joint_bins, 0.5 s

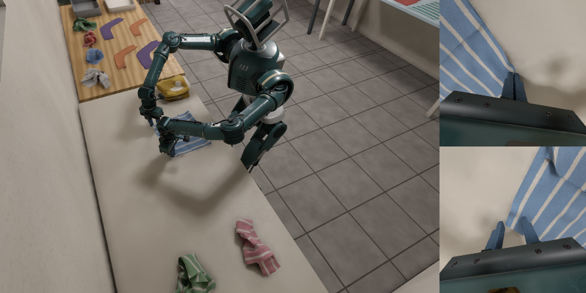R joints 102 12 -126 68 -61 65 2, 549 -83 873, -3 3 -100, -68 73 4, 36. L joints 93 28 -106 77 98 -76 1, 534 142 874, -3 -4 -100, 73 69 -5, 2. Torso joints 368. Base. Camera 682 944 1879, -29 -57 -77, -90 44 1

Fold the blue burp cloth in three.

127 128 129 127 129 129 128 72 128 128 128 128 128 128 128 3 128 128 128 128
